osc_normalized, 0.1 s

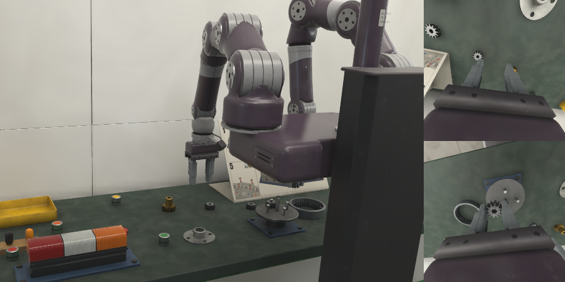R 305 -132 153, 0 0 -100, -1 100 0, 33. L 500 83 118, -2 0 -100, -5 100 0, 48. Base. Camera -812 741 638, 86 -45 -26, -45 -89 6

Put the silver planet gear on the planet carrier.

[0.001, 0.053, -0.012, 0.000, 0.000, 0.000, 1.00, 0.082, 0.114, -0.020, 0.006, 0.002, 0.020, -0.02, 0.000, 0.000, 0.000]
